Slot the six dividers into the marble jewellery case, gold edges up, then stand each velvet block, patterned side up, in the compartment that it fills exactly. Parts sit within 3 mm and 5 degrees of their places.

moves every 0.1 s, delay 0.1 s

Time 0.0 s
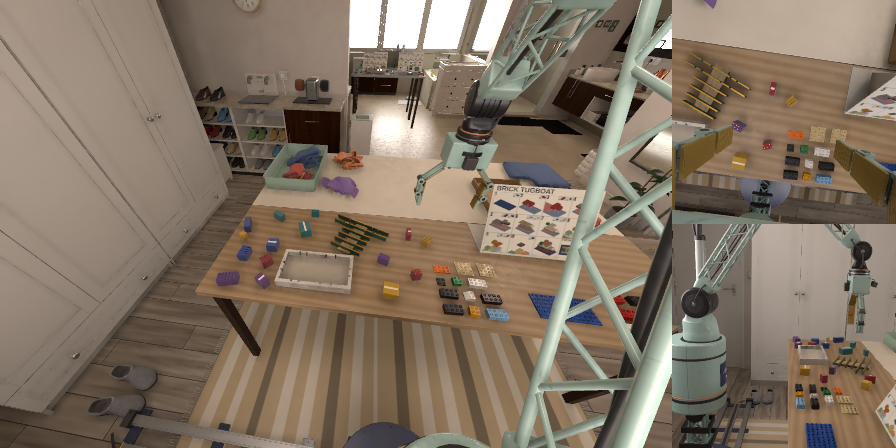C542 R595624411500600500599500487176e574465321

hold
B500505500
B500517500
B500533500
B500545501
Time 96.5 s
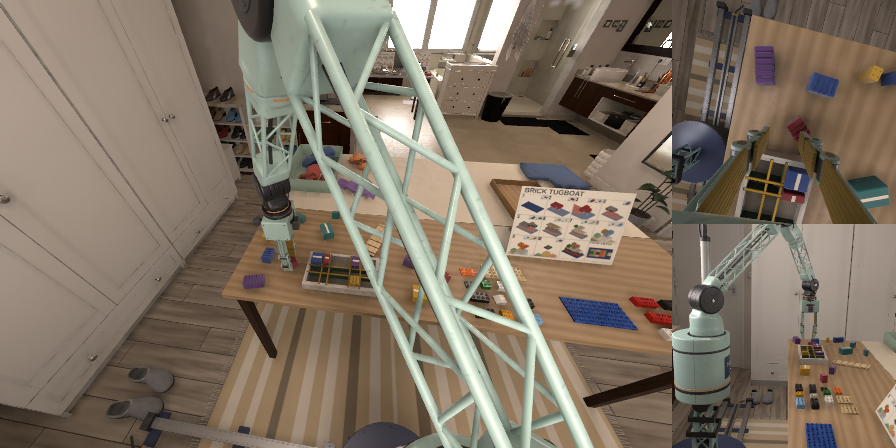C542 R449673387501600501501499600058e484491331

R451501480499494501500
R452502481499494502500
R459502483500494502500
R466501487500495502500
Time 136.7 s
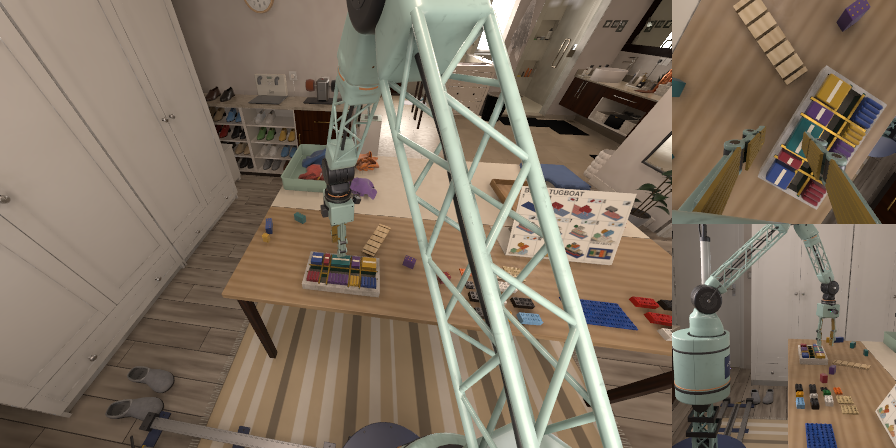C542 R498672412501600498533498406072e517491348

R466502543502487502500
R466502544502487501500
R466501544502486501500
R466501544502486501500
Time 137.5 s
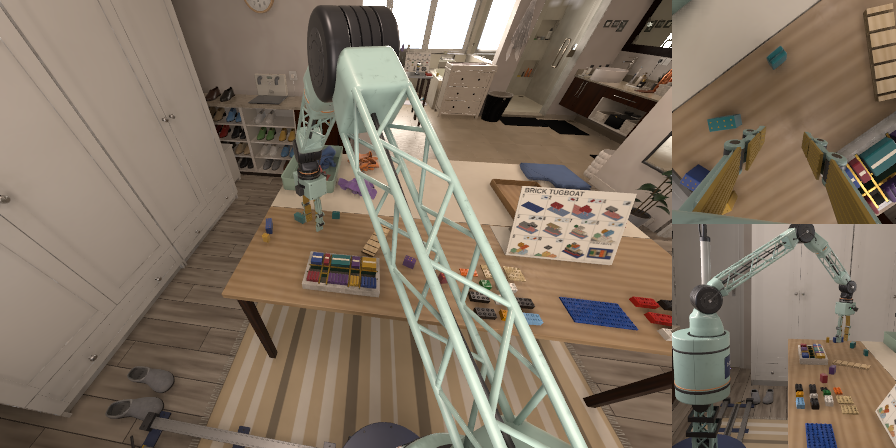C542 R470673448501600498566498425072e502516363

R465502544503486502500
R469503541503488502500
R474503534503490501500
R481503526502492501500
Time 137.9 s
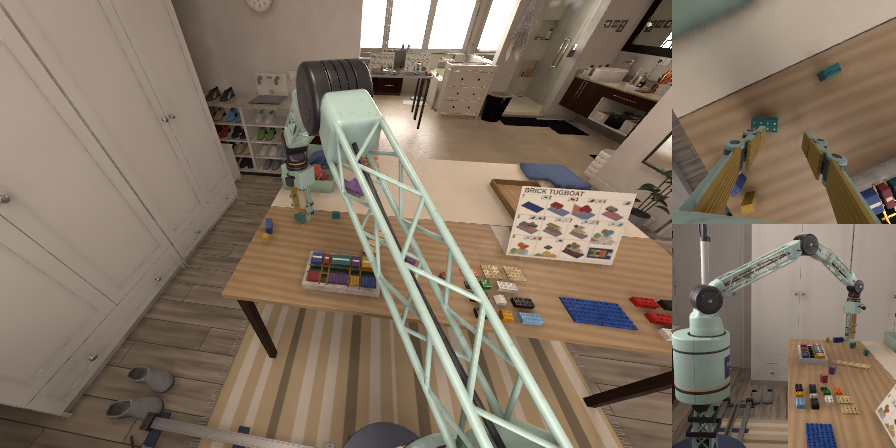C542 R456673465501600498580498440072e496532370

R486503518502494502500
R492505512
R496505506502499501500
R499503502502499501500
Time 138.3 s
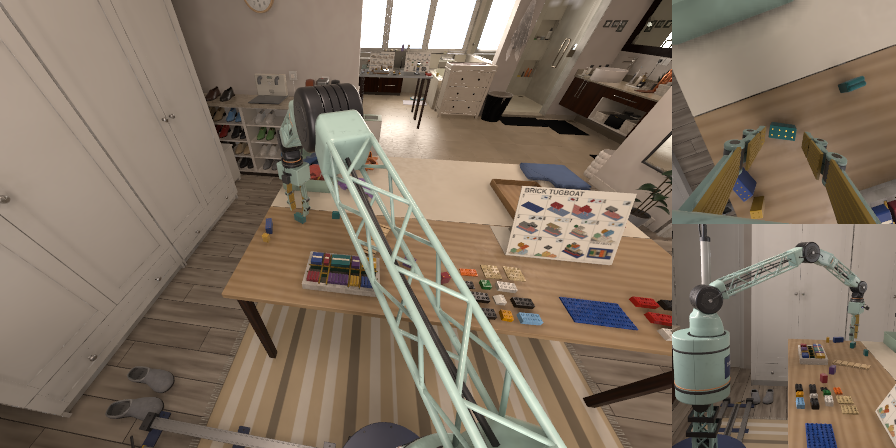C542 R453675470500600499582499443072e494539373

hold
hold
hold
hold
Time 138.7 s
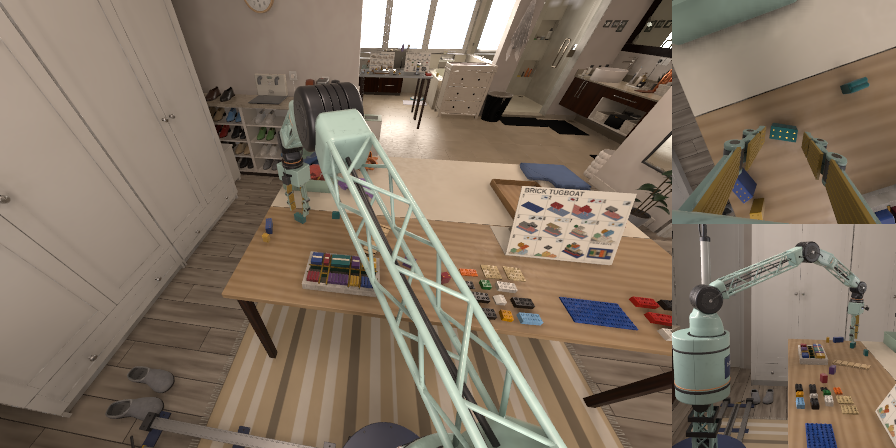C542 R453675470500600500583500444072e494538372

R499506500500501500500
R499513500
R500516500500501500500
R501513500500501500500
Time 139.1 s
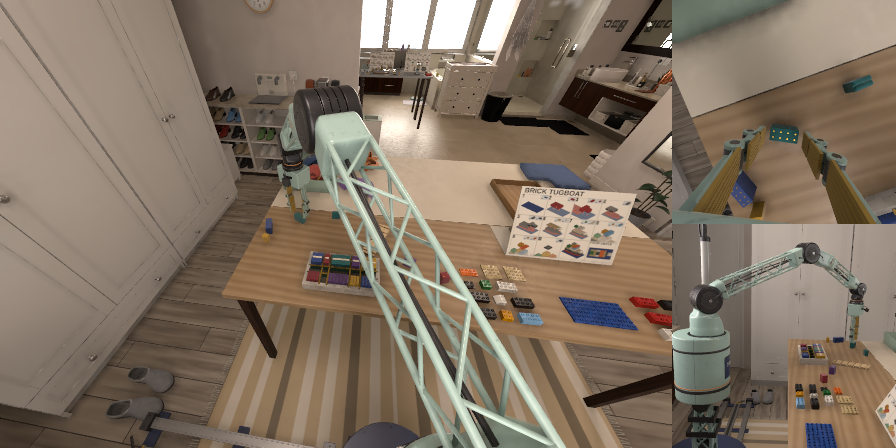C542 R453679470500600500582500443072e494541373

R500508500
R500506500
hold
hold
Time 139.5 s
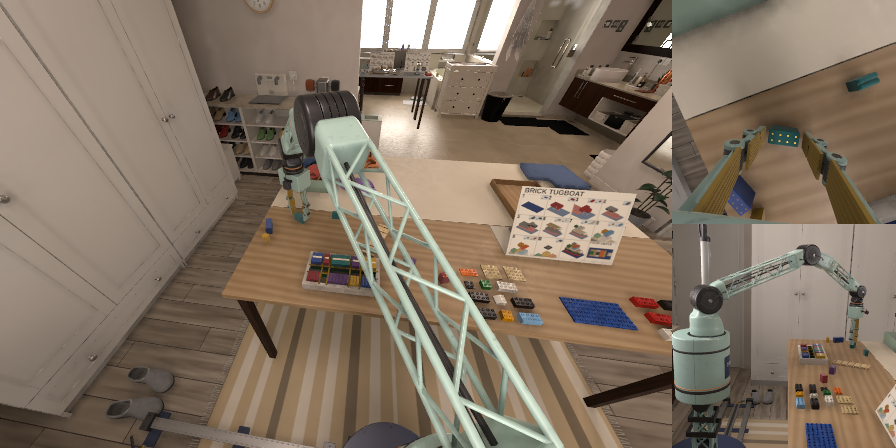C542 R453682470500600500581500442072e494542374

hold
R499500500500500500460
R499500500500500500460
R500500500500500500460
hold
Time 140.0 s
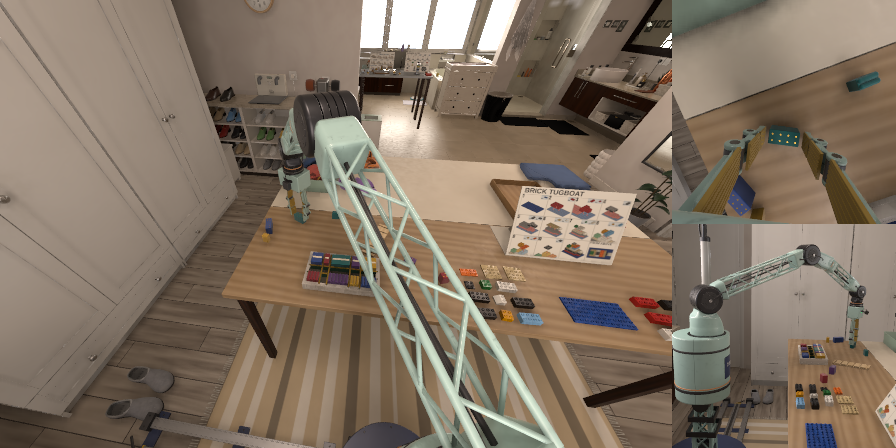C542 R452682470500600500581500442062e494542374

R500500500500500500460
R500500500500500500490
R500495500500500500490
R501486499500500500490
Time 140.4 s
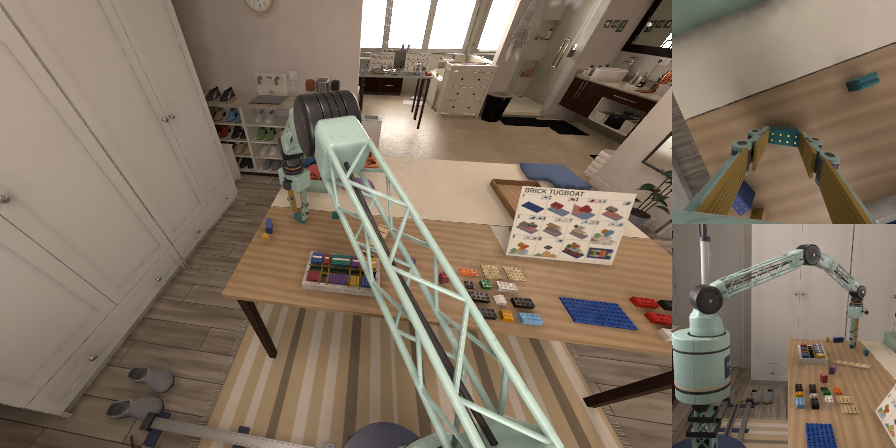C542 R453681470500600500581500442057e494542373

R505474494500499500500
R513464485500498500500
R522466475500496500500
R529475466499494500500
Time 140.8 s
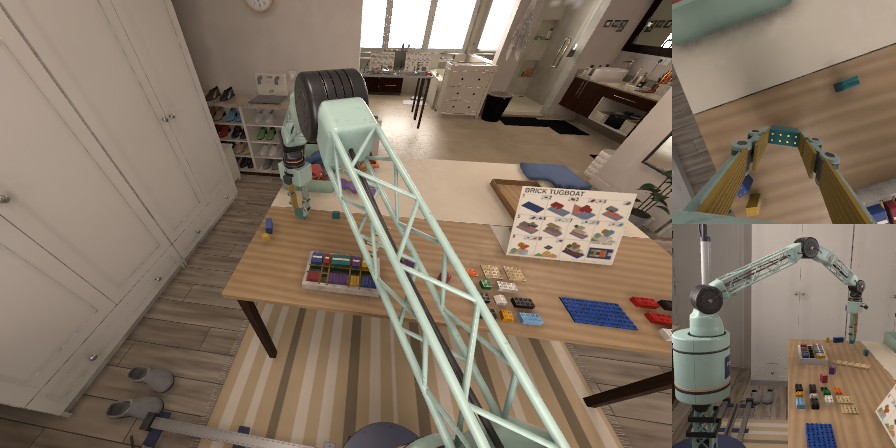C542 R457669464499600502583502445057e497526368

R534488461498494499500
R536494459497494499500
R536498460497494499500
R536500460497494498500
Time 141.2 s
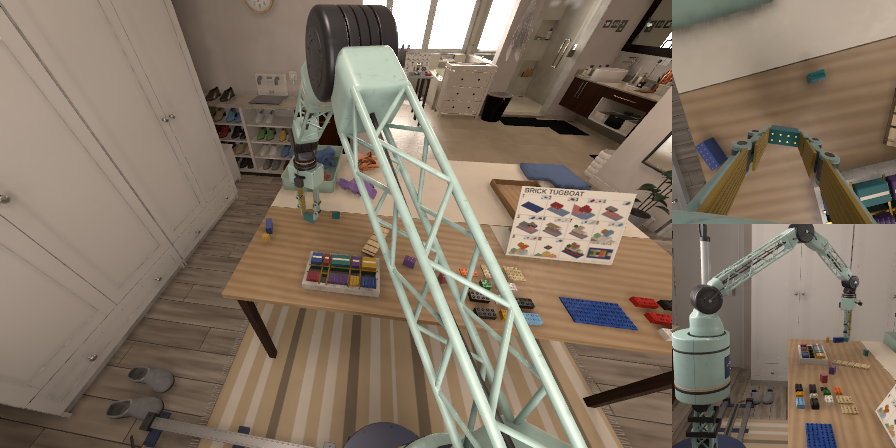C542 R472665448498600502588502452057e506508359

R536501459498494498500
R537500459498493499500
R537500459498493499500
R536500459497494499500
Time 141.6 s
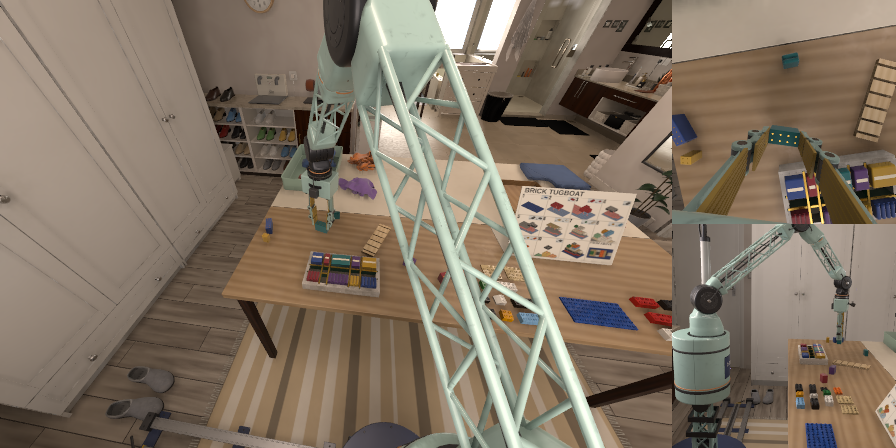C542 R487665431498600502592502461057e514495351

R536501459497494498500
R536501460498494498500
R535501460498494499500
R536500459498494499500
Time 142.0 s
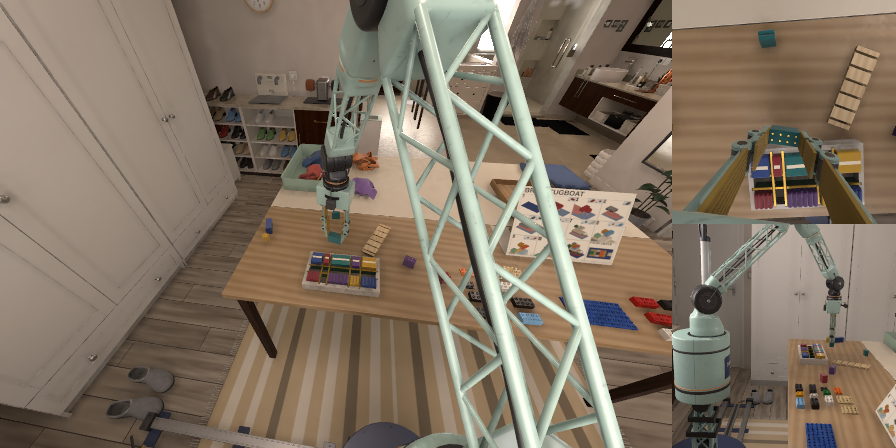C542 R503666412499600502595502470057e522486345

R536500460498493499500
R536500459498493498500
R536500460498494499500
R536501459498494499500
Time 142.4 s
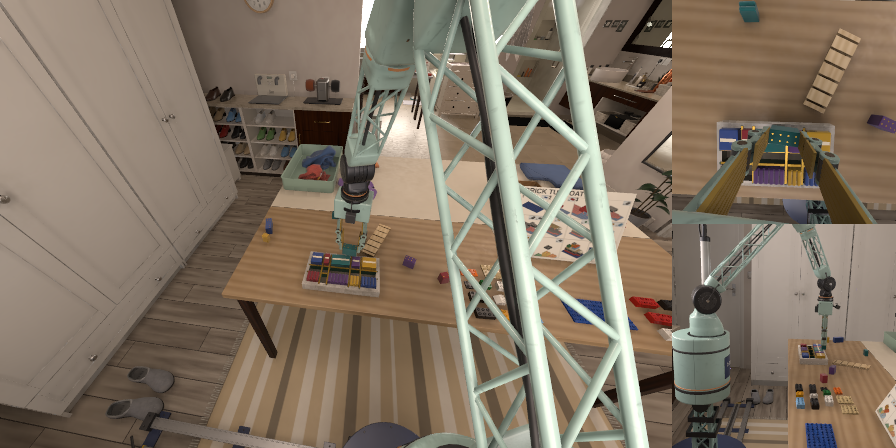C542 R519666395499600502598502480057e530478338

R533501462498494499500
R527501468498496498500
R520502477497497498500
R513504485498497499500
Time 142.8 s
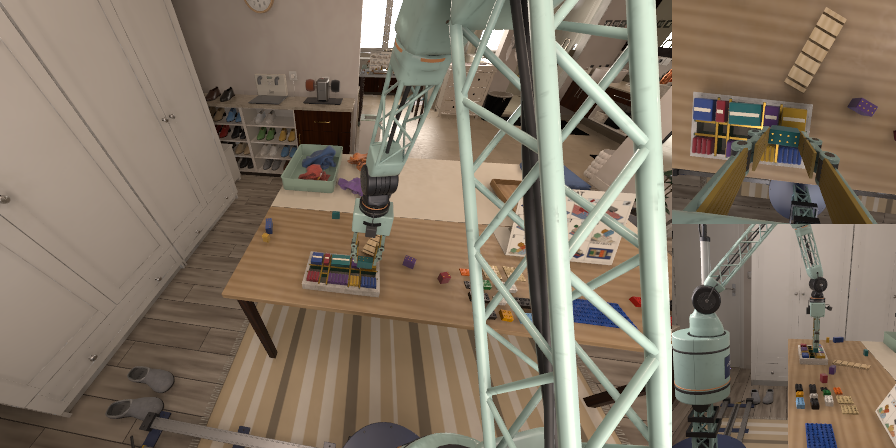C542 R529666383499600501599501486057e537474334

R508505491498498499500
R504504496
R501503499
hold
